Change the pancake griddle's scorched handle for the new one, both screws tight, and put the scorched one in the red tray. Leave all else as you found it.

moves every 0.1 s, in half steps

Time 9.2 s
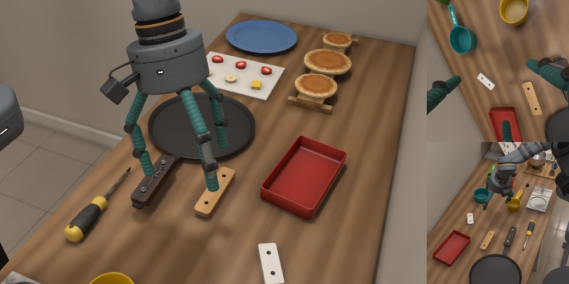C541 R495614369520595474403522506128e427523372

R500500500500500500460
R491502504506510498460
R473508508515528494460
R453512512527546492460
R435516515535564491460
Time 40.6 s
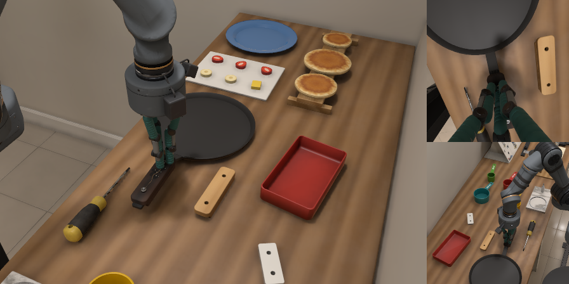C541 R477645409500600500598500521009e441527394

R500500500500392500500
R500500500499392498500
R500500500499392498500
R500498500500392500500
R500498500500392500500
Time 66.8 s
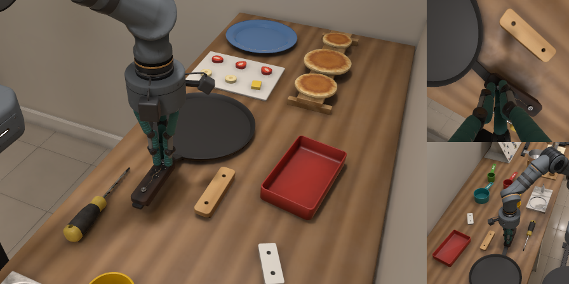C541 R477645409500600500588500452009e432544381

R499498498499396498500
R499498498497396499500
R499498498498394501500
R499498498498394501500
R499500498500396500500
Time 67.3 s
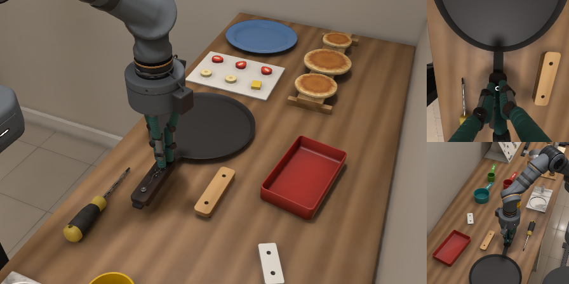C541 R477645409500600500588500547009e433542382

R499500498500396500500
R499500498499394498500e497496499
R499500498497394499500
R499500498498394501500
R499500498498394501500
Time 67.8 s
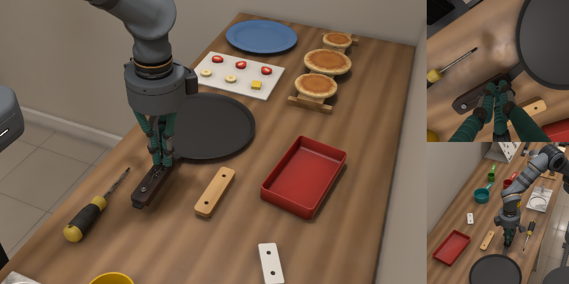C541 R477645409500600500508500600009e433540382

R499500498498394501500
R499500498497396499500
R499500498500396500500
R499500498500394500500
R499500498497394499500e500500500
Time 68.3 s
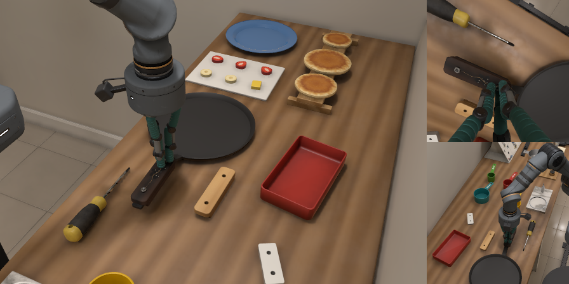C541 R477645409500600501421500561009e434538382

R499500498497394499500
R499500498497396499500
R499500498498396501500
R499500498498394501500
R499500498499394498500
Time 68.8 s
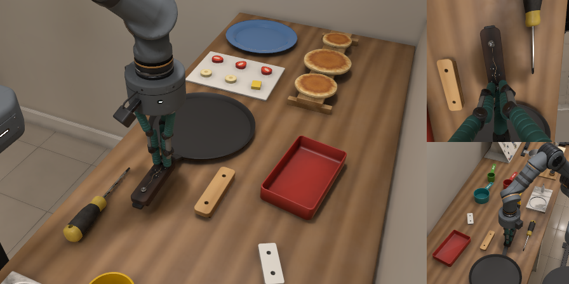C541 R477645409500600500406500467009e435538383

R499500498499394498500
R499500498497396499500
R499500498497396499500
R499500498497394499500
R499500498498394501500e500500500
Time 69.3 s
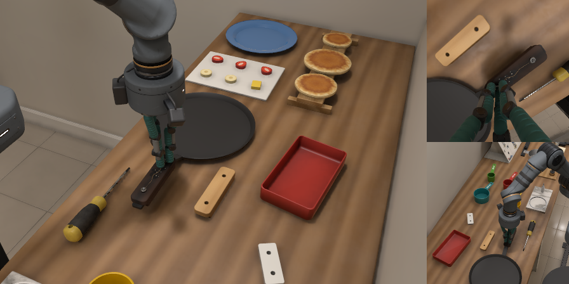C541 R477645409500600500476500403009e435536383

R499500498498404501500
R499500498500444500500
R499500498500482500500
hold
hold
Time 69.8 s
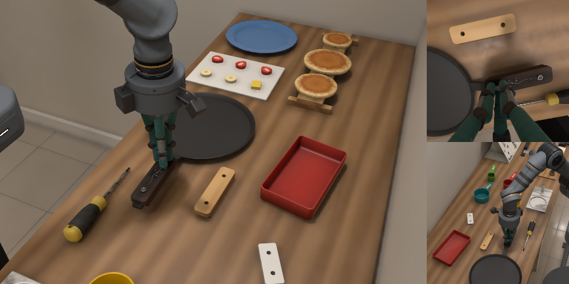C541 R477645409500600500511500401009e436536383

R499500498500502500510
R499500498500502500507
hold
R500500500
R501500502500508500500
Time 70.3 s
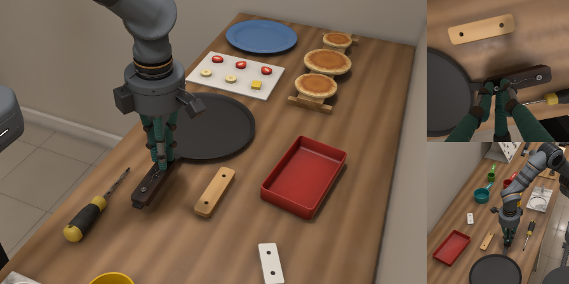C541 R477645408500600500510500400017e435536383

R501500502500536500500
R500500500500564500500
R500500500500576500500
R500500500500578500500
R501500502500578500500
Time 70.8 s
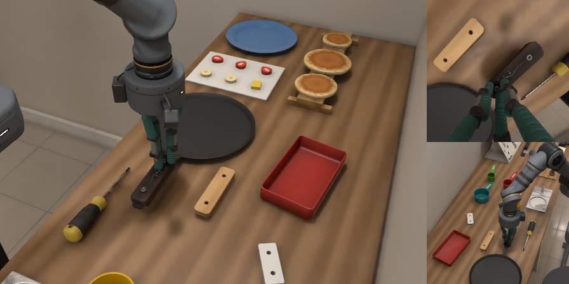C541 R477645409500600500451500413017e435536383

R500500500502572499500e496508495
R500500500502542499500
R497498499500514500500
hold
R501502502
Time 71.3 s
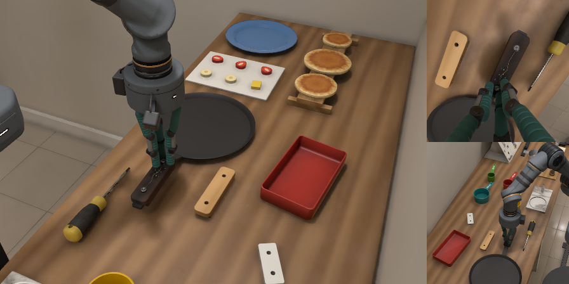C541 R476645409500600500429500429017e434537383

R500502500500500500490
hold
hold
hold
hold
